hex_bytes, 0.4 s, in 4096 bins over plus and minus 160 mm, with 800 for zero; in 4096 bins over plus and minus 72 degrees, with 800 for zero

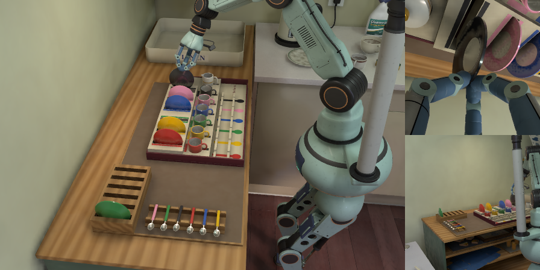R -83 777 1381, -39 89 -23, -11 -30 -95, 0, tips 0 -11 147, 3 4 144, -4 4 145. Base. Camera 940, 0 63 78, 100 0 0

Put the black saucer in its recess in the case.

86776B909800800800FFF800800800800800800800800800800800800
